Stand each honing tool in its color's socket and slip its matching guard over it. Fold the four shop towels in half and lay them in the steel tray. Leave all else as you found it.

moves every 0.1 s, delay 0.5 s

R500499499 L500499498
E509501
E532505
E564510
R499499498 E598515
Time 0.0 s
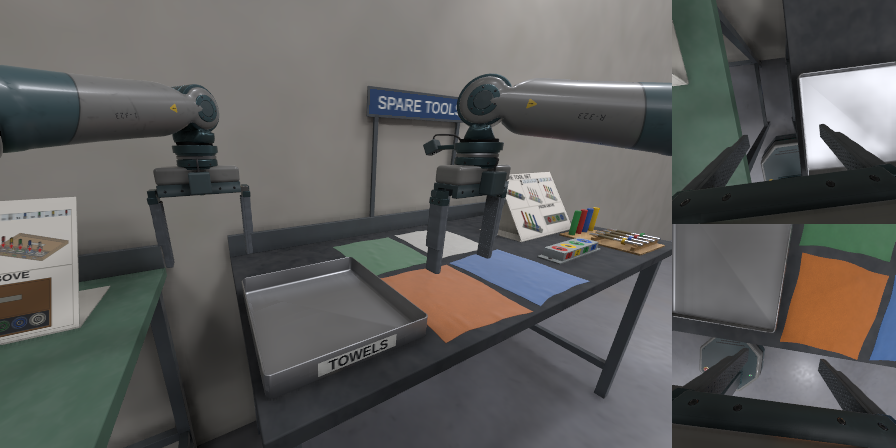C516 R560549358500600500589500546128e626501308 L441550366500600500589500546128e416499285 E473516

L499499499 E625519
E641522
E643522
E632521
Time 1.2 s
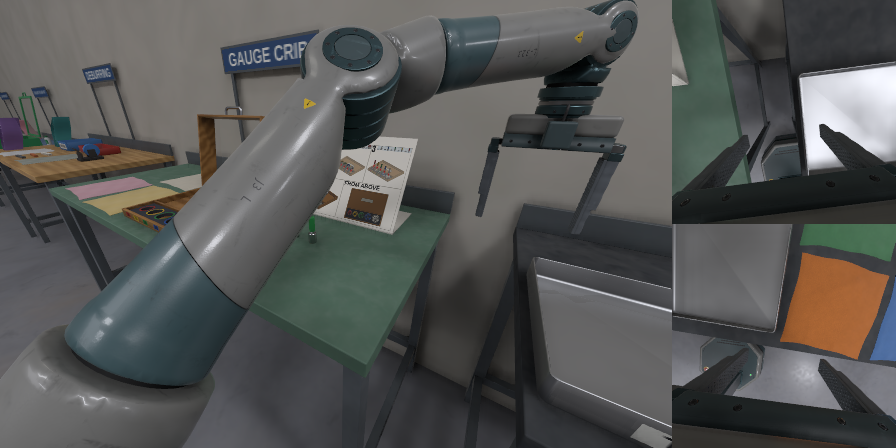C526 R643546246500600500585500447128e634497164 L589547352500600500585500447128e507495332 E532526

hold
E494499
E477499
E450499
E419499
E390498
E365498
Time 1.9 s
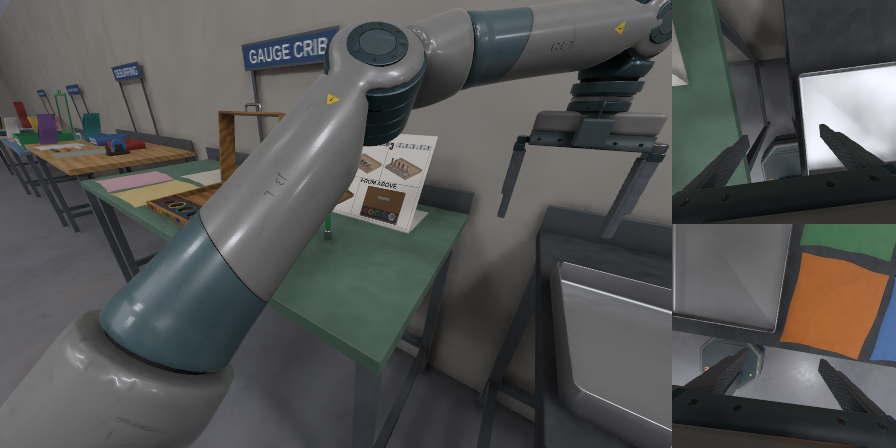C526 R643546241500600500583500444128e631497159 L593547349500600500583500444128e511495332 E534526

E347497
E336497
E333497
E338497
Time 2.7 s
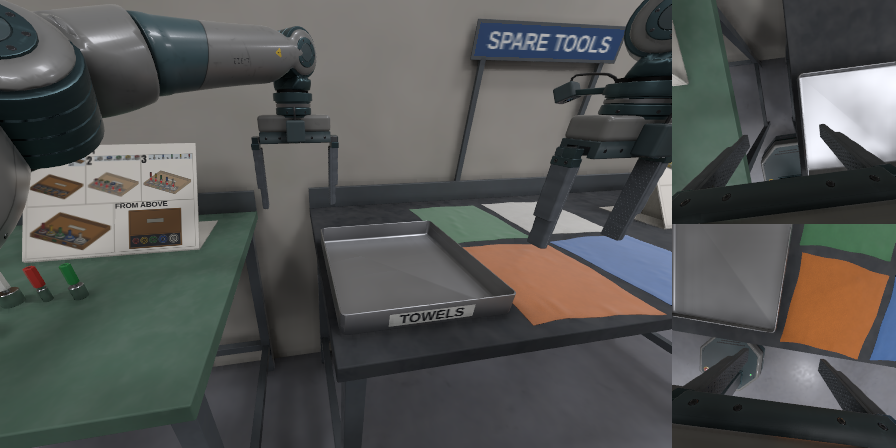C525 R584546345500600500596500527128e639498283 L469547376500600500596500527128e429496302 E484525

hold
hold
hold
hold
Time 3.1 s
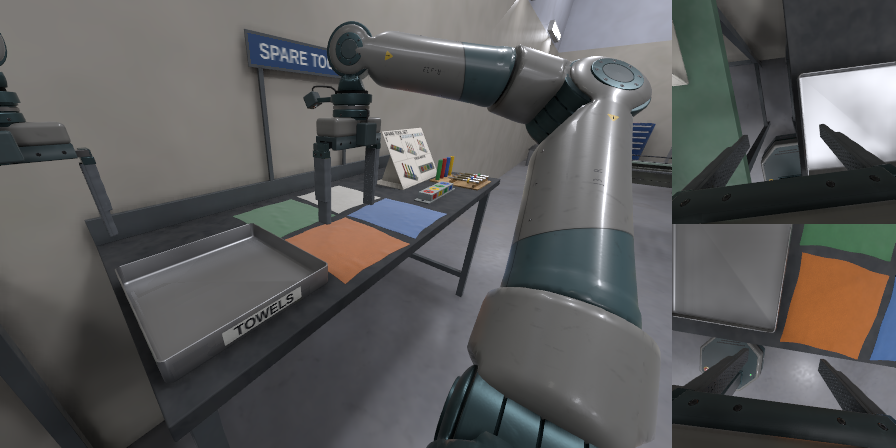C524 R500547371500600500562500579128e581498353 L389547328500600500562500579128e401496245 E448524

hold
hold
hold
hold
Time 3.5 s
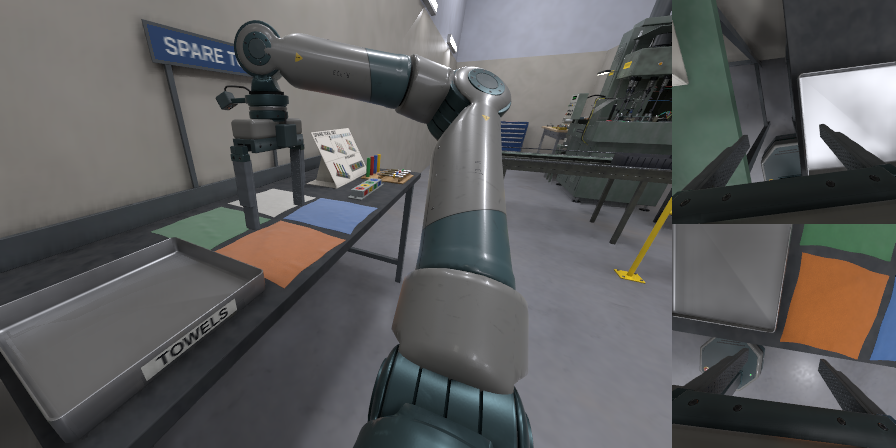C524 R473547368500600500546500589128e556498366 L373547304500600500546500589128e400496225 E437524

B500498500
B499494500
B499490500
B499486500
B499482500
B498479500
B497475500
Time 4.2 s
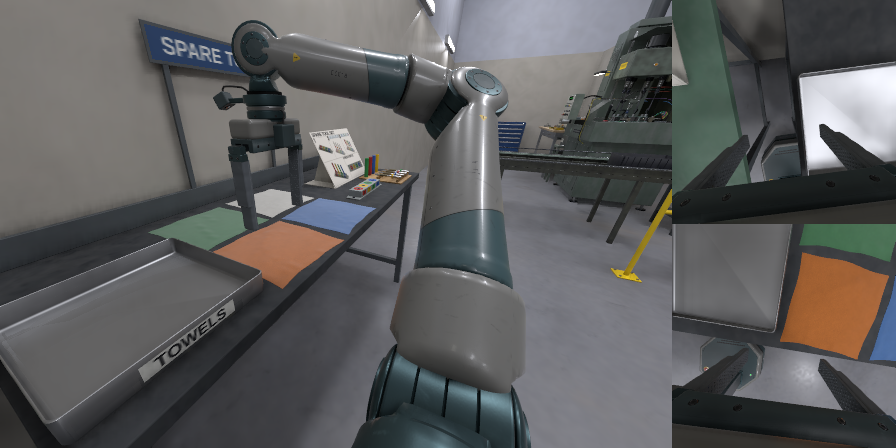C524 R473546368500600500545500589128e556498366 L372547304500600500545500589128e400496225 E437524

B497472500
B497468500
B497465499
B496461499
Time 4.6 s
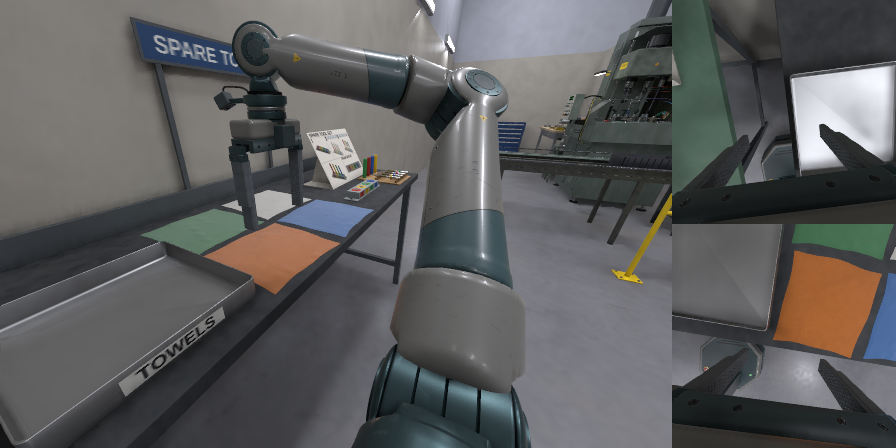C524 R473547368500600500545500589128e555498365 L372547304500600500545500589128e399496224 E437524

B496458500
B496455500
B496452500
B495449499
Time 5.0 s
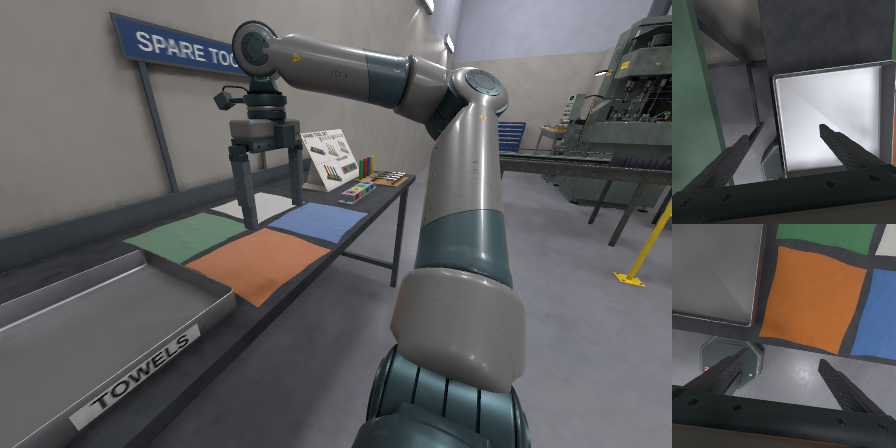C524 R473546368500600500545500589128e555498365 L372547304500600500545500589128e399496223 E437524

B495446500
B495443500
B495441500
B494439499
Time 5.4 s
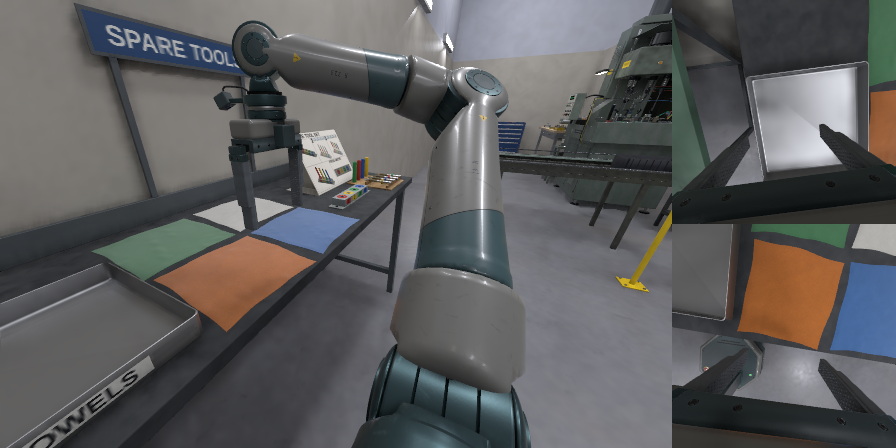C524 R473547368500600500545500589128e554498364 L372547304500600500545500589128e398496223 E437524

B494436499
L501499498 B494434499
B494433500
B493431500
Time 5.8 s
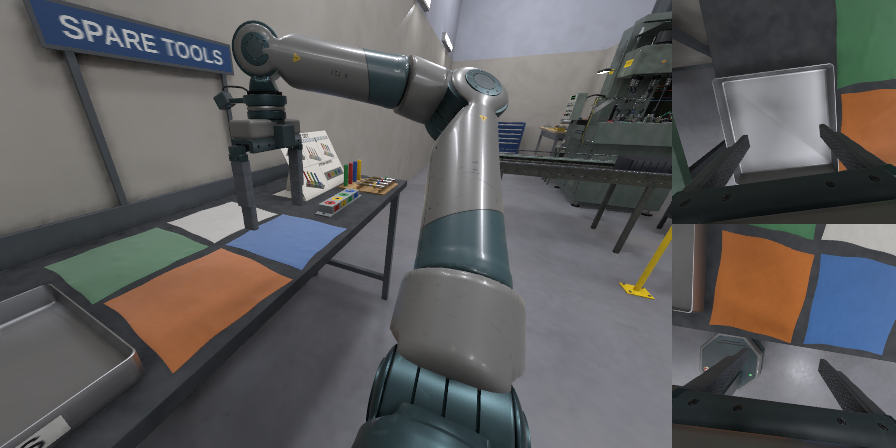C524 R473547368500600500545500589128e554498364 L372547304500600500545500589128e398496222 E437524

B493429500
B493428499
B493427499
B493426499
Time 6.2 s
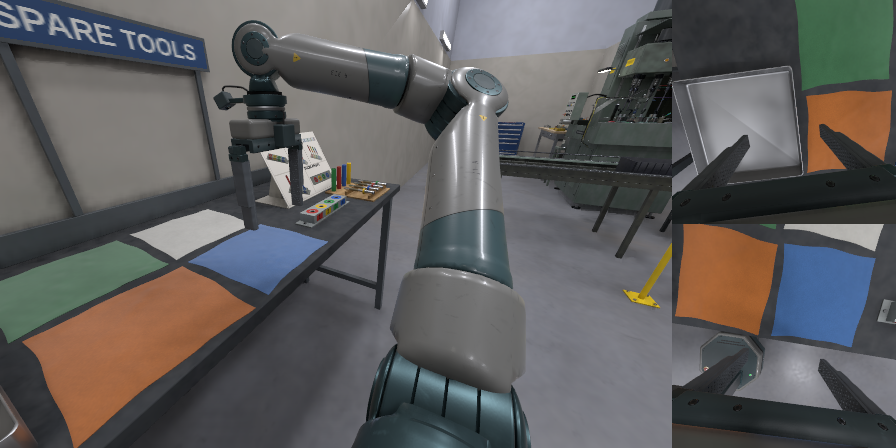C524 R473547368500600500545500589128e554498363 L372547304500600500545500589128e398496222 E437524

B493426500
B493425500
B493424500
B493424499
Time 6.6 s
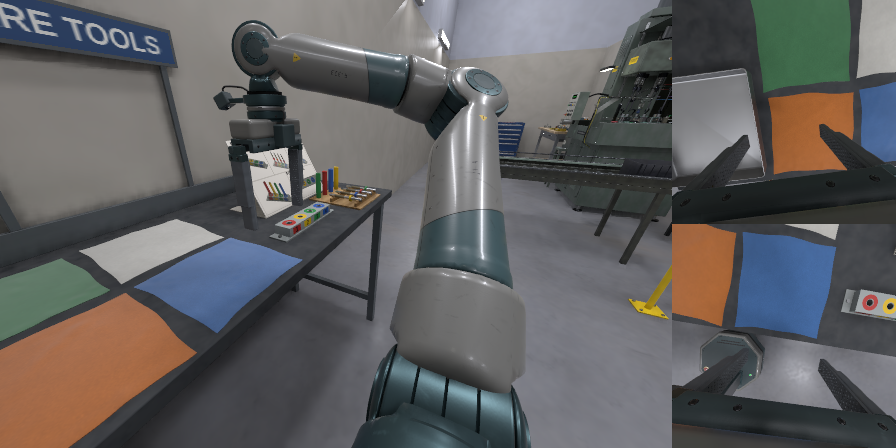C524 R473547368500600500545500589128e553498363 L372547304500600500545500589128e397496221 E437524

B493425499
B493425499
B493425500
B493425500
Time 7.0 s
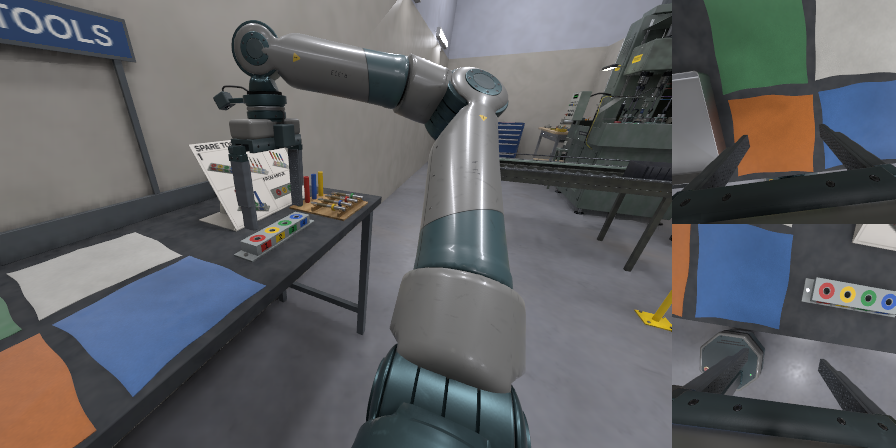C524 R473546368500600500545500589128e554498363 L372547304500600500545500589128e397496221 E437524

B493426499
B493427499
B494429500
B494430500
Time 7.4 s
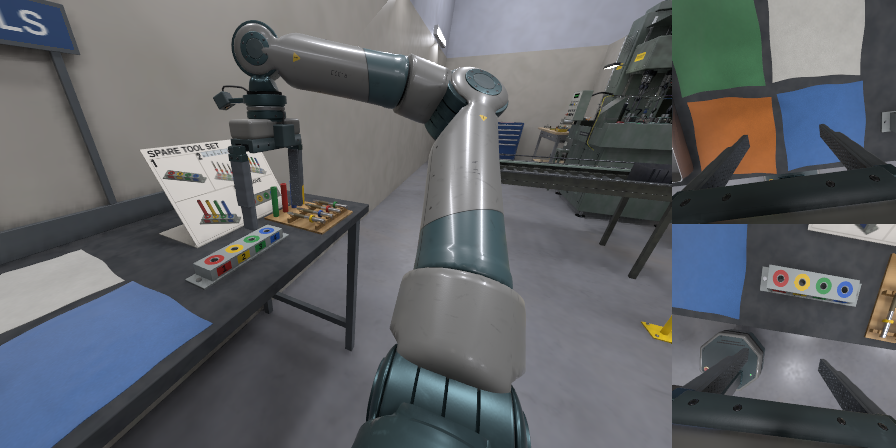C524 R473547367500600500545500589128e553498363 L372547304500600500545500589128e397496221 E437524

B494431499
B493433499
B494435500
B494437500
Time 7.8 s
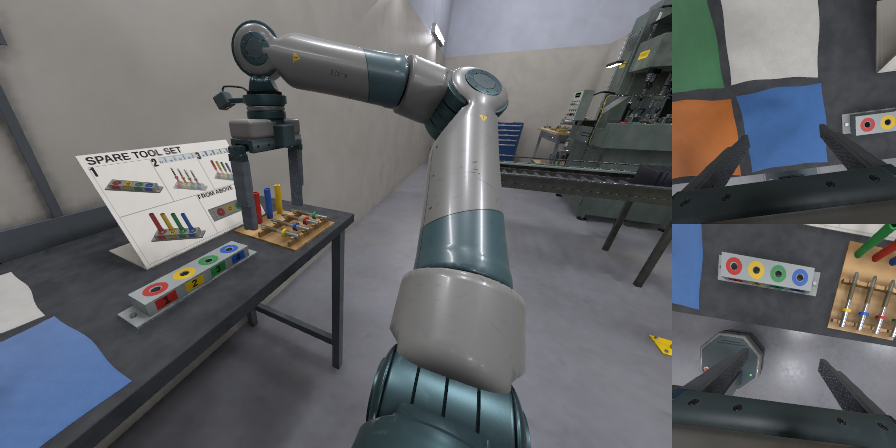C524 R473547367500600500545500589128e554498363 L372547304500600500545500589128e397496221 E437524

B494439500
B494442499
B495444499
B496447500
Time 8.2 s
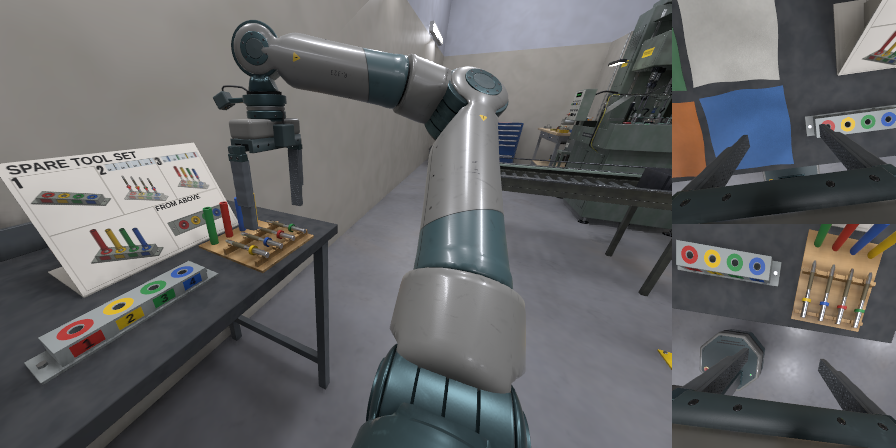C524 R473547367500600499545500589128e554498363 L372547304500600500545500589128e398496221 E437524

B496450500
B496453500
B496456500
B496459500
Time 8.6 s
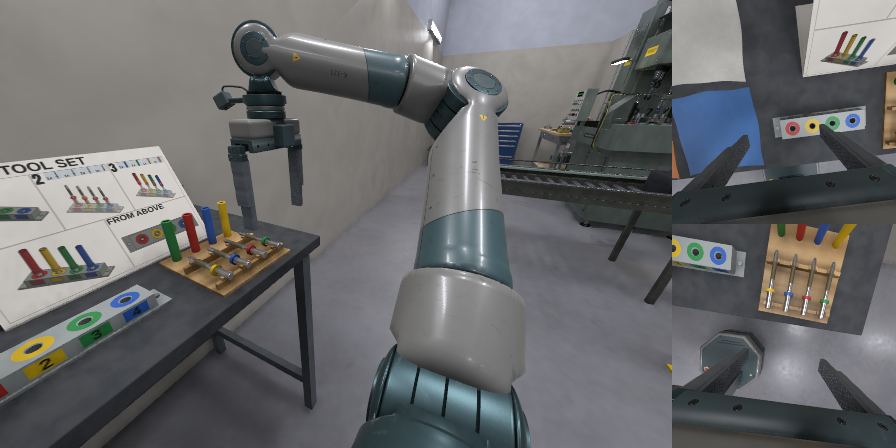C524 R473547367500600500545500589128e554498363 L372547304500600500545500589128e398496222 E437524

B496462499
B496465499
B497469500
B497472500
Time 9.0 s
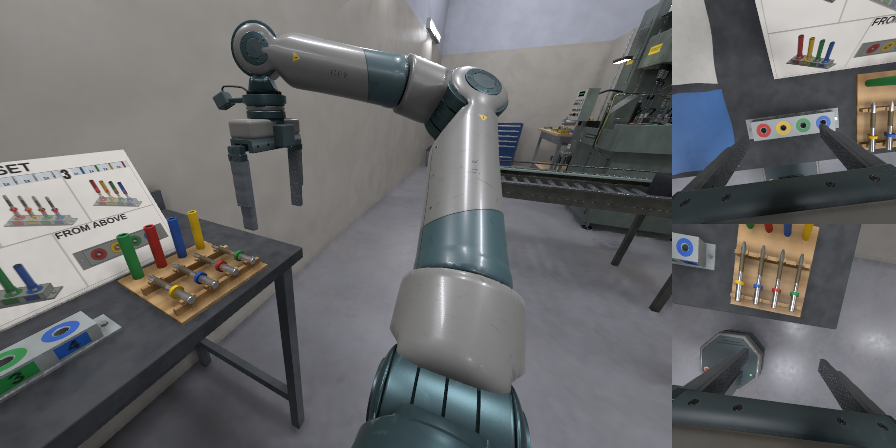C524 R473547367500600500545500589128e554498364 L372547304500600500545500589128e398496222 E437524

B498476500
B498480500
B499484500
B499487500
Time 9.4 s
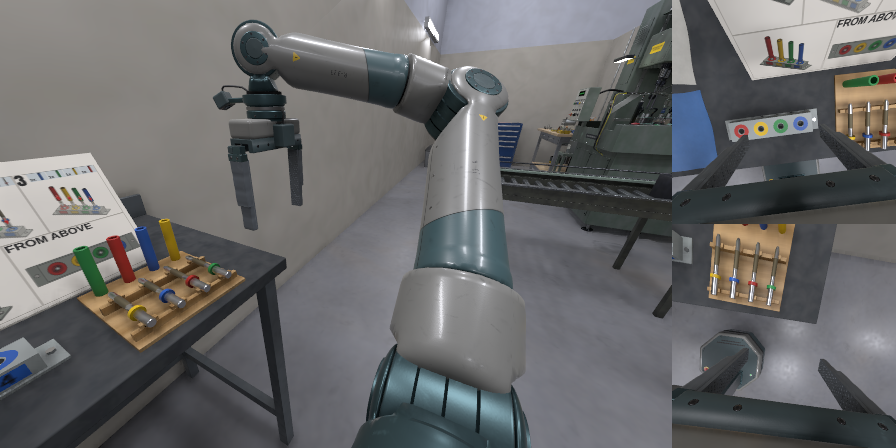C524 R473547367500600500545500589128e555498364 L372547304500600500545500589128e398496223 E437524

B499491500
B499495500
hold
hold
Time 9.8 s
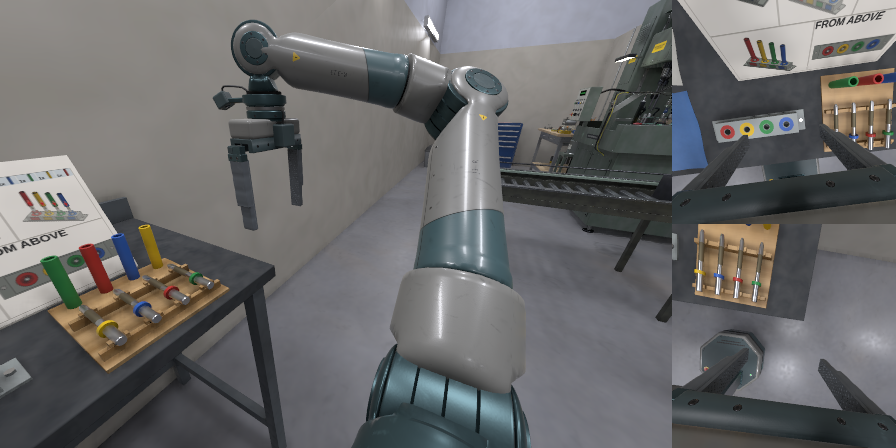C524 R473547367500600500545500589128e555498365 L372547304500600500545500589128e399496223 E437524

hold
hold
hold
E504501
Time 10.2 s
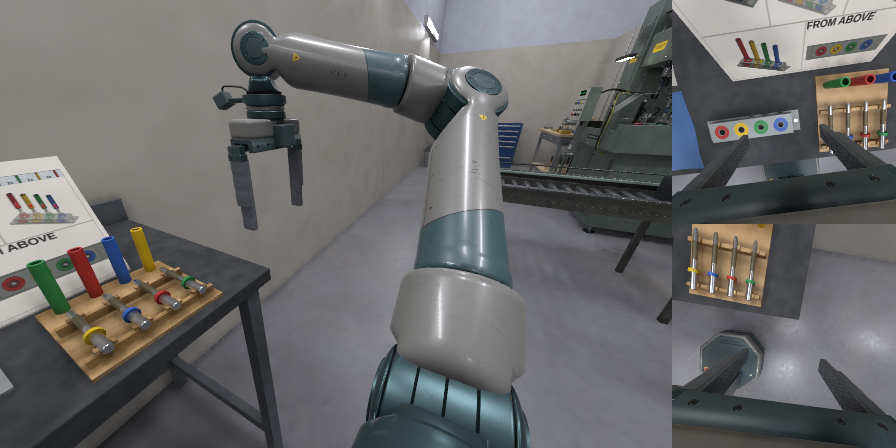C524 R473547367500600500545500589128e555498366 L372547304500600500545500589128e399496224 E437524

E524503
E555508
E590513
E618517
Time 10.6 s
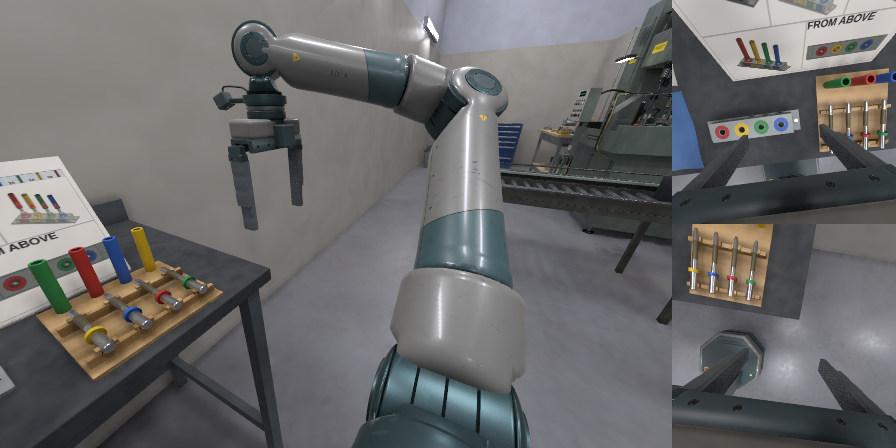C524 R473547367500600500545500589128e556498366 L372547304500600500545500589128e400496224 E437524

E632519
E631519
E614516
E584512
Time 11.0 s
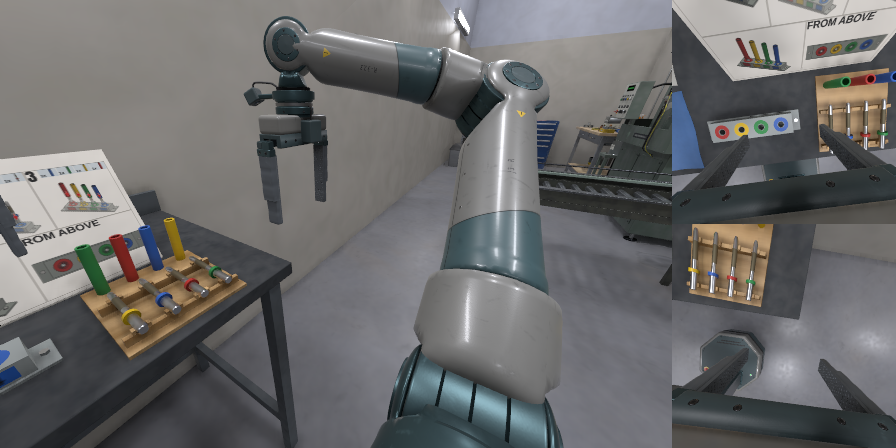C525 R491546370500600500556500583128e573498358 L383547320500600500556500583128e400496238 E444525

hold
hold
hold
hold
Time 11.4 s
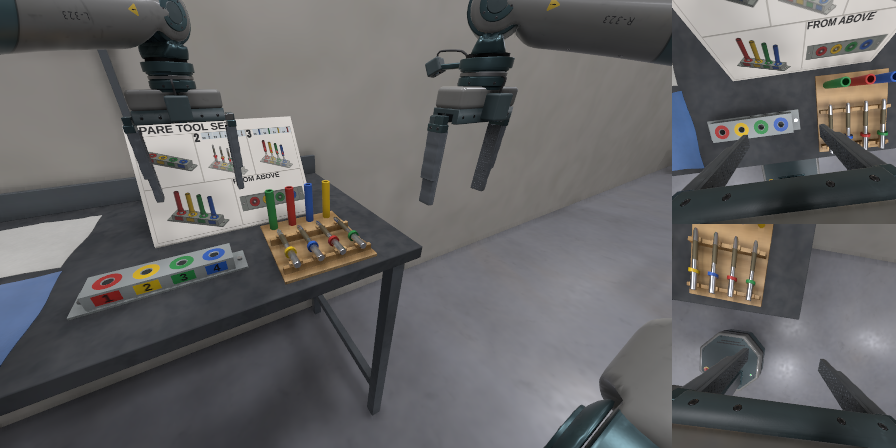C530 R565545356500600500591500542128e629496304 L447545369500600500591500542128e419494290 E476530

hold
hold
hold
R499498499 L499498499
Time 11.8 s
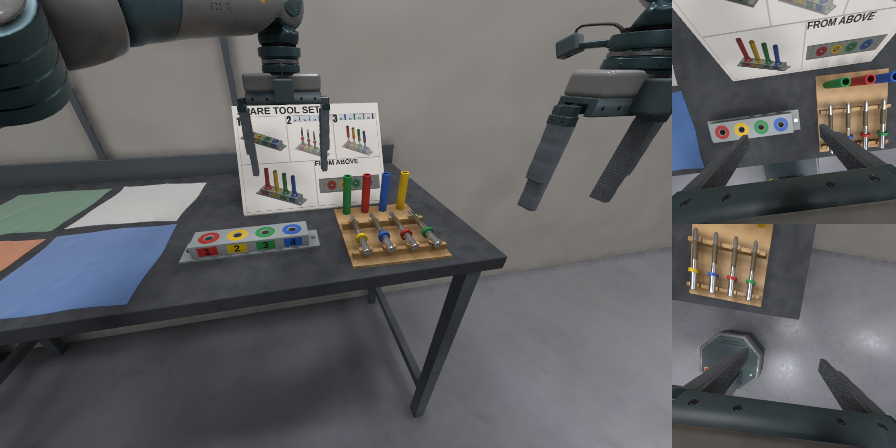C532 R592544340500600500598500521128e642495274 L479545378500600500598500521128e434493307 E488531

R499493499e499494502 L499493499e502496502
R499484499e499486502 L499485498e502488502
R499475498e499477502 L499475498e503480501
R499468498e498472501 L499468498e505476501
R499468498e498471501 L499468499e504475502
R499469499e499471502 L499469499e504475502
R499471499e499472502 L499471499e503475502
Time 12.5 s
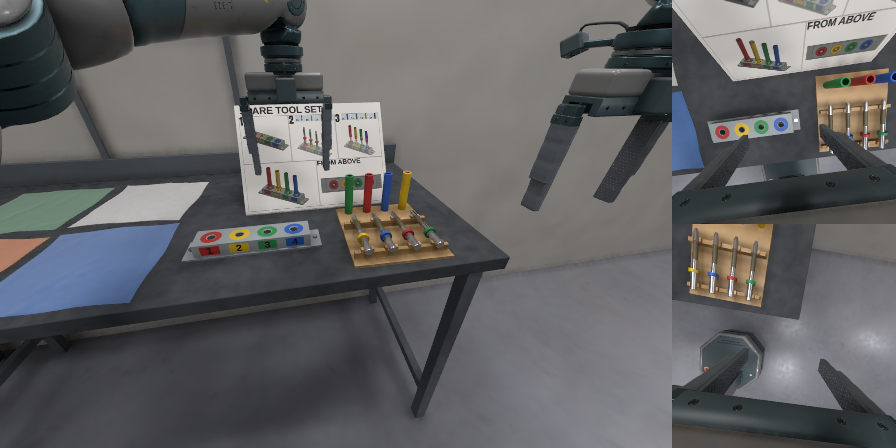C532 R592544339500600500598500520128e642495274 L480544378500600500598500520128e435493307 E489532

R499472499e499473502 L499472498e503475502
R500473498e500474502 L499473498e502476502
R500473498e500474502 L499473498e502476502
R499475499e501475502 L499476499e501476502
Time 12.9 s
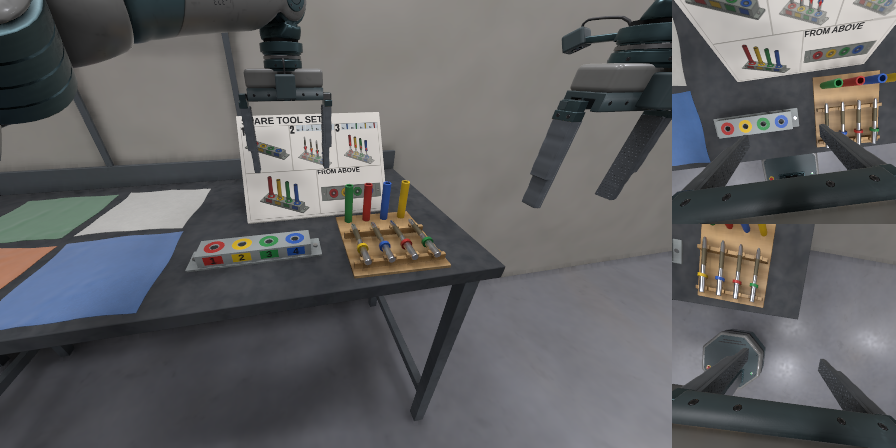C532 R592542339500600500598500520128e642495273 L480543378500600500598500520128e435493307 E489532

R499482499e501479503 L500483499e500480502
hold
hold
hold
